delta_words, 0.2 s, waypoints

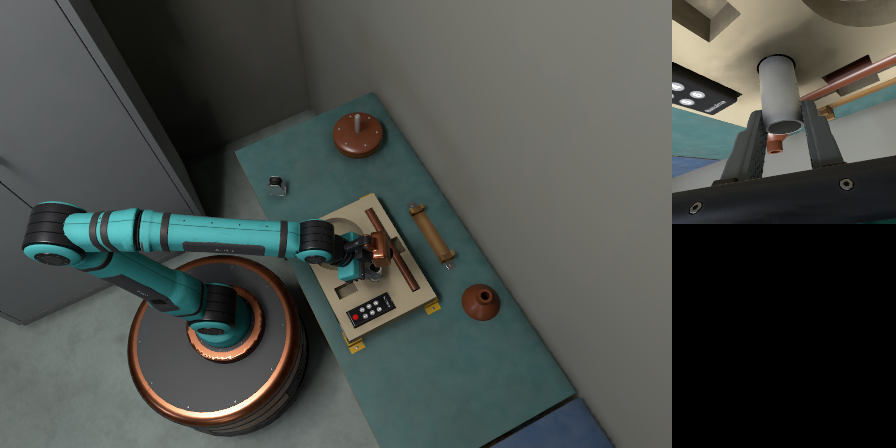R 34 1259 480, 60 80 1, -1 0 100, 31. Camera 2209, -5 90 43, 100 5 0

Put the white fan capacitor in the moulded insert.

R left 2 down 4 away 1 cw 1 tipright 2 close 31
